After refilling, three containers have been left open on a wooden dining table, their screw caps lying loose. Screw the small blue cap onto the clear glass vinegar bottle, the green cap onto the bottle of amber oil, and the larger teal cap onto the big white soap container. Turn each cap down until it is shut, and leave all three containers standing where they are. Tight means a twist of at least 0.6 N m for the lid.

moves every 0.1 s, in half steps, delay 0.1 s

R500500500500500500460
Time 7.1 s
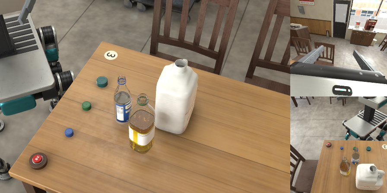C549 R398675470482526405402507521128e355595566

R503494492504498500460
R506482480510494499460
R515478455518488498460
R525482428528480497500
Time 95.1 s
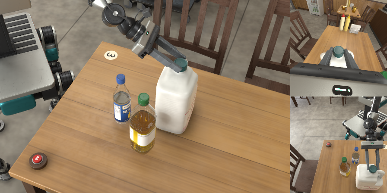C549 R535732486580552469464500407047e420645550

R496522495504546505500
R494524494504546505500
R494524494504546505500
R494524494504546505500
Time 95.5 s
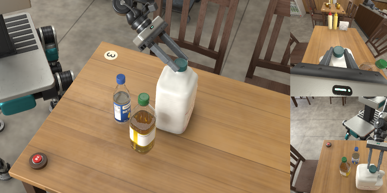C549 R535732485570552451443500418047e425649565

R494524494505548503500
R494524494505548503500
R494522494505550503500
R494522494505550503500
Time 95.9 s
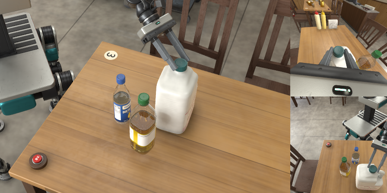C549 R534732485556552435424500435047e429659576

R494522494503550502500
R494522494504550500500
R492522495503550499500
R491522496503540499500
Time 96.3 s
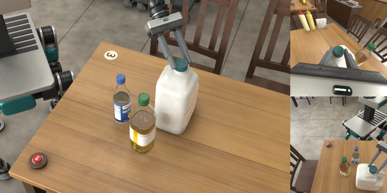C549 R535732485534553422409500459047e432674573

hold
hold
hold
hold
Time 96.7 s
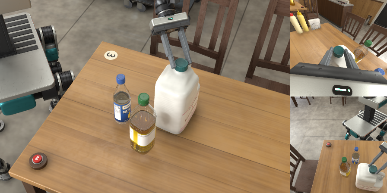C549 R535732485529553420406500466047e432679569

R491518496
R492514497503508499521
R492512497
hold
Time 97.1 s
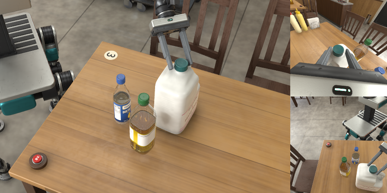C549 R534734484527553420405500468067e432680568

R496496500500502500500
R498496499500500500522
R497484501
R493466503
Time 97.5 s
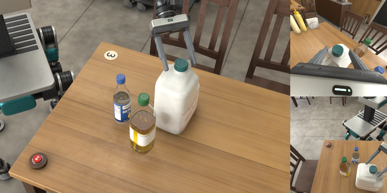C549 R534733484527553420405500469090e432680568

R477448509
R460438517
R439440528e481402595
R429452533e472410599
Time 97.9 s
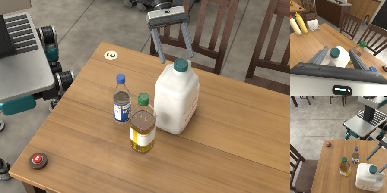C549 R528723487527553420405500468090e430666579

R433468530
R444480524
R466492512
R485496505
